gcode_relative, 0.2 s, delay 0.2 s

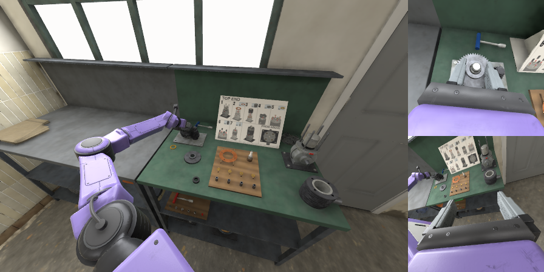R 315 -276 397, 66 56 -50, 53 -82 -21, 94. L 587 670 122, 74 31 -59, 39 -92 0, 43. Head 43 38. Camera 114 60 608, 58 54 -61, 68 -73 0

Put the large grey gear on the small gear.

T2 G91 G1 X0.3 Y0.2 Z-2.7 A0.0 B0.0 C0.0 S26.9
